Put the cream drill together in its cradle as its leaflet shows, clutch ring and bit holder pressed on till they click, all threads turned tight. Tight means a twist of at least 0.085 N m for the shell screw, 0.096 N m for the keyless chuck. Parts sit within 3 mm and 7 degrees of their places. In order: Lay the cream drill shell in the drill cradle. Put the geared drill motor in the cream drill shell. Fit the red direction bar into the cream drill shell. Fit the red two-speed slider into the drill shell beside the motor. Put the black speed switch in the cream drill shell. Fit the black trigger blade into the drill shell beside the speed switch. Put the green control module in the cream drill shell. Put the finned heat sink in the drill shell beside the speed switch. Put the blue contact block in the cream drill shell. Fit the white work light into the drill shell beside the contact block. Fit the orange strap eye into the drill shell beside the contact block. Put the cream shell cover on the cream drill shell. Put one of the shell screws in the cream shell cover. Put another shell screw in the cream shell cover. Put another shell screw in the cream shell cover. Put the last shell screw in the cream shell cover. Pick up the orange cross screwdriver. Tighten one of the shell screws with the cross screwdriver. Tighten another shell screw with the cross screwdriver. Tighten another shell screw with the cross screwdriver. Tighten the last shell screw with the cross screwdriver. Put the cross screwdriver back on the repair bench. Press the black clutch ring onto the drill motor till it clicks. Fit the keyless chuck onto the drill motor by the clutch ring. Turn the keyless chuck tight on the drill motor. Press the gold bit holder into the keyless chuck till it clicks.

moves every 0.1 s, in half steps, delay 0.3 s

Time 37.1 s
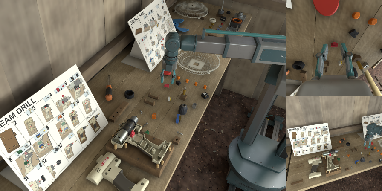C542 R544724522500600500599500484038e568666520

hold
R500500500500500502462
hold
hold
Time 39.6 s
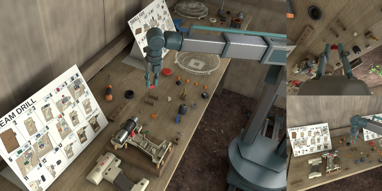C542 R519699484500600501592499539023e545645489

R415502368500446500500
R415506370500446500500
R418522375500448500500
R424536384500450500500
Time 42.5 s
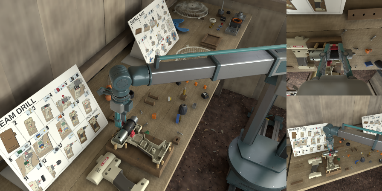C542 R489711438500600500547500588023e513655445

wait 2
R500492500
R500480500
R502460500
R511444506500502500513
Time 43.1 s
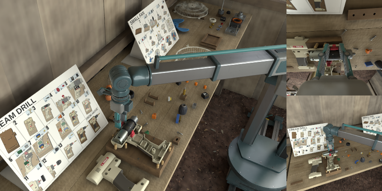C542 R489711438500600500547500588029e513655445

R536448523500506500500
R569464546500510500500
R602482566500516500500
R625492583500520500500
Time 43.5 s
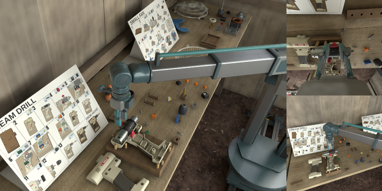C542 R489707438500600500547500588029e513651445

R638498589500522500500
R643500592500522500500
R643500592500522500500
R643500592502524500500
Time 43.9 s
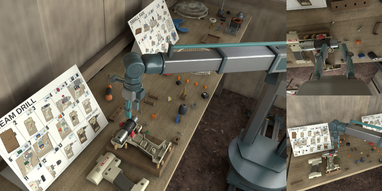C542 R503701447500600500554500584042e527647454

R643500592502524500500
R643500592500524498500
R643500594500522498500
R641500592500522498500
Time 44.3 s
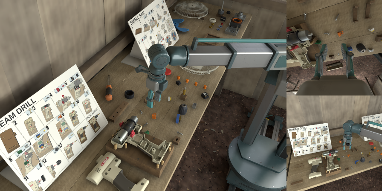C542 R526701462500600500564501577042e550647468

R641500592500522500500
R643502592500524500500
R643514592500524500500
R643532592500524498500
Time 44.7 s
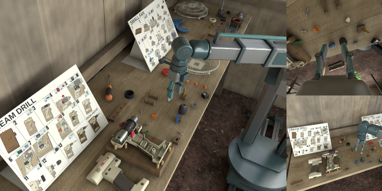C542 R546701475500600500572500569042e573647481

R640556590502522498500
R631574584502520498500
R602568564502516498500
R569552544
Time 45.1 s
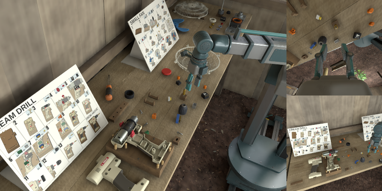C542 R572703492499600499582501558042e597649494

R534528523500506500500
hold
hold
hold
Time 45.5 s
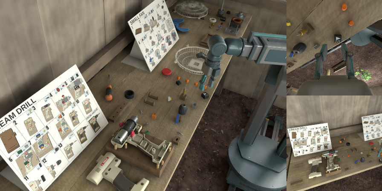C542 R590714503500600500587500549042e614658504

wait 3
R500510502500502500500
R500520502500504500500
R502536502
R502544500
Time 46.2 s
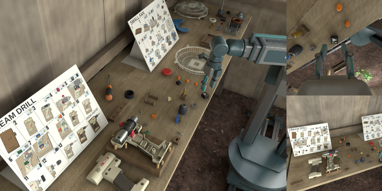C542 R591715504500600500587500548042e616660505

R502548500500502500500
R500544500
R500534500
R500522500
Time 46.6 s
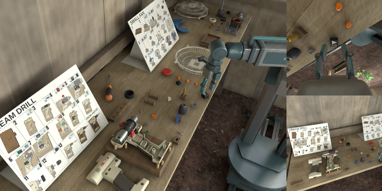C542 R592721505500600500588500547042e616663505

R500512500
hold
hold
R500500500500500500460
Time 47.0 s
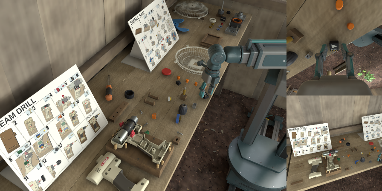C542 R591726505500600500589500546042e617668505

R500500500500500500460
R500500500500500500460
hold
R500500500500500500464
hold
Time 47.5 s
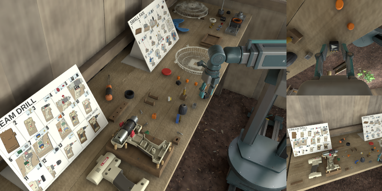C542 R591727505500600500589500546040e617669505

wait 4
R500492500
R498480500
R495454495
R487434485500498500500
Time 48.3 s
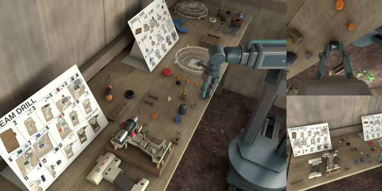C542 R591727505500600500589500546027e617669505

R462426462500492500500
R435432435500486498500
R409450412500480498500
R391466396500478500500
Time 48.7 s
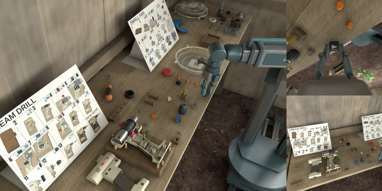C542 R591721504500600500588500547027e616664504

R387480389500476500500
R383484384500476500500
R383486384498476500500
R383486384498476502500
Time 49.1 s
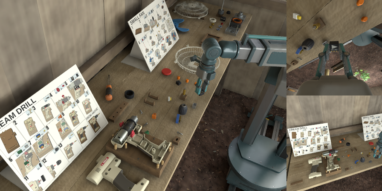C542 R579712492500600501584499554027e603656494

R385486387498476502500
R385486387500476502500
R383486386500476500500
R383486384500476500500
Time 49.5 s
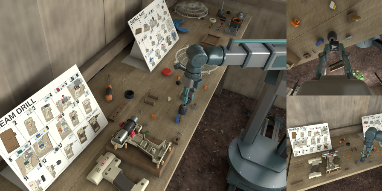C542 R560709474501600501576499565027e584654479

R383486384498476500500
R385486385498476502500
R385486385498476502500
R385486387500476502500
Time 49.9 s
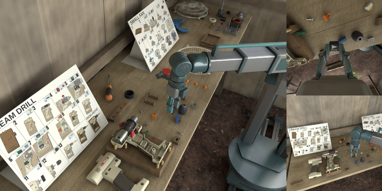C542 R544707458500600501568499574027e565652462

R387490389500478500500
R395496399500478500500
R419506422500484500500
R447512447500488500500
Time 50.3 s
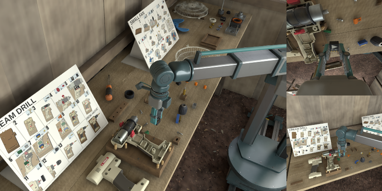C542 R523705437500600500556500583027e546650445

R473512472
hold
hold
hold
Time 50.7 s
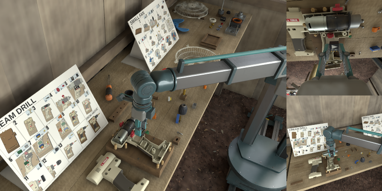C542 R509705424501600501548499588027e531650432

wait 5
R500502500
R500506500498500500500
R500512502498498500500
R498518502
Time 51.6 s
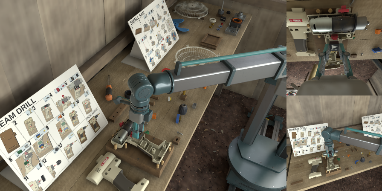C542 R507706421500600501546499589027e530651431

R498522502
R500522500
R500518500
R500514500
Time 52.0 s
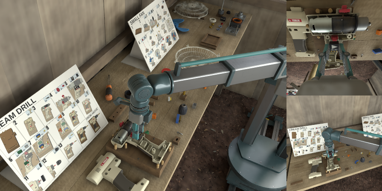C542 R507708422501600500545500589027e530652431

R500508500
hold
hold
hold
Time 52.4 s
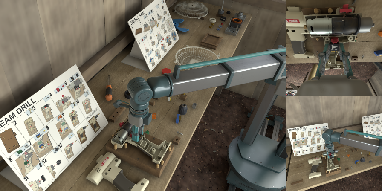C542 R507711422501600500545500589027e529655431

R500502500500500500510
R500502500500500500506
hold
hold
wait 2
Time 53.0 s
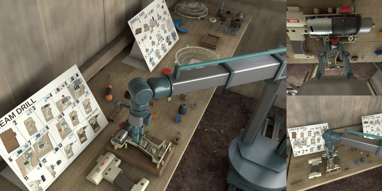C542 R507711422500600500545500589030e530655431

R500492500
R500482500
R502470502
R504464509500496500500
R516472534500490500500
R531488563500480500500
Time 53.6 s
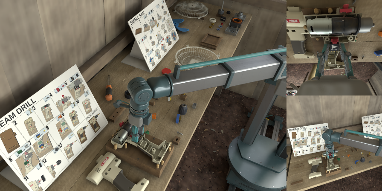C542 R507710422500600500545500589033e530655431

R548500601500472500500
R562508626500464500500
R569510641500458500500
R572512648500456500500
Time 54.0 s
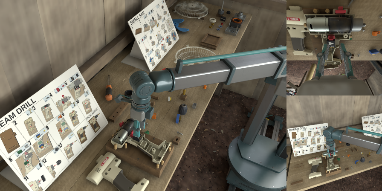C542 R509706426500600500541500591033e532651435

R572512648500456500500
R572510648500456500500
R572510648500456500500
R573510650502456500500
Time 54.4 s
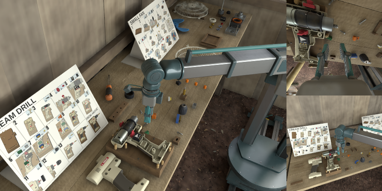C542 R519707447500600499521501598033e543652454

R573512650502456500500
R573512650502458500500
R572512648502458500500
R572512648500456500500
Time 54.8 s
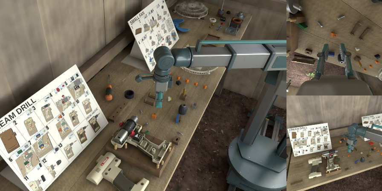C542 R530709471500600499496501600033e555654476

R574510648502456498500
R574512648502456498500
R571516644502458500500
R564524634500460500500
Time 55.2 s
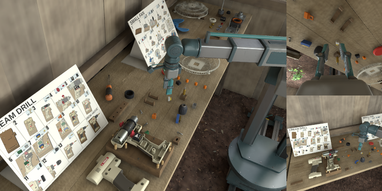C542 R540710492500600499476501597033e567655497

R552528603500470500500
R534526569502480500500
R518518536502490500500
R507510516
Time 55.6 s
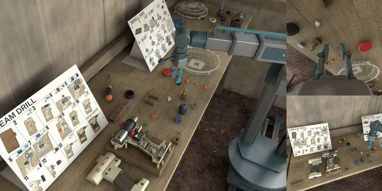C542 R553713518500600499451500587033e578658516

hold
hold
hold
hold
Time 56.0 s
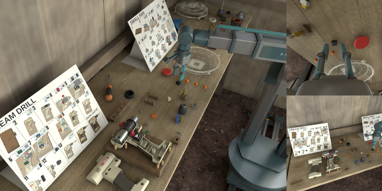C542 R558717527500600500443500582033e583660524

hold
R498510500500498500500
R498522498500496500500
R498536498500494498500
R498544498
R498546500
R500546500
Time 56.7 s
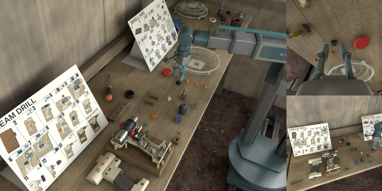C542 R558718527500600500442500582033e583662524

R500534500
R500522500
R500512500
hold
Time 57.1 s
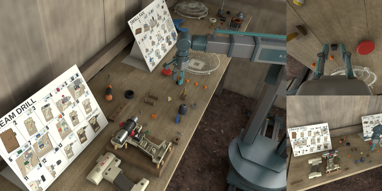C542 R557725527501600500441500581033e582668523

hold
R500500500500500500467
hold
hold
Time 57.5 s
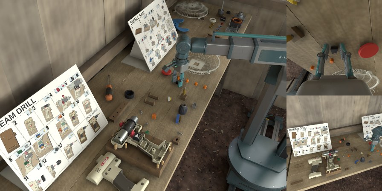C542 R557728527501600500441500581033e582670523

hold
hold
hold
hold
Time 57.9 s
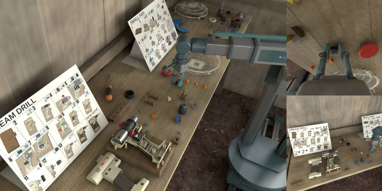C542 R557728527501600500441500581022e582670523

hold
R500498500
R500494498
R496492491
R493492484
R491496482
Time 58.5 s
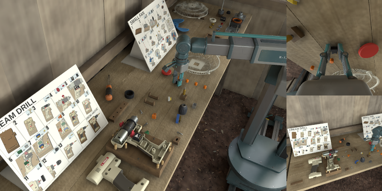C542 R557728527501600500441500581021e582670523

R491502484
R494506491
R497508495
R498506498
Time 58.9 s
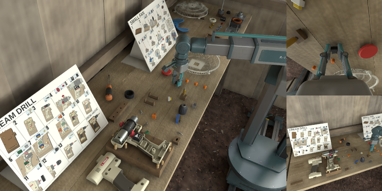C542 R556727525501600500441500581021e581669522

hold
hold
hold
R500500500500500500513
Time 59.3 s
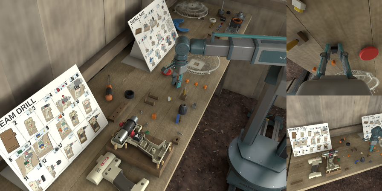C542 R556728524501600500441500581021e580670521

hold
hold
hold
hold
hold
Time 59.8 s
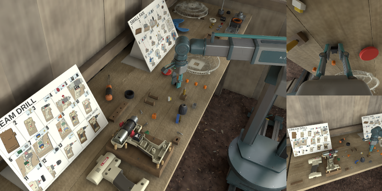C542 R556728524501600500441500581029e580670521

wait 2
R505498505
R513496508500500500503
R518494514
R518492514
R512494510
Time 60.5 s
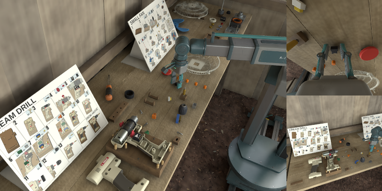C542 R556728524501600500441500581034e580670521

hold
hold
R500500500500500500463
hold
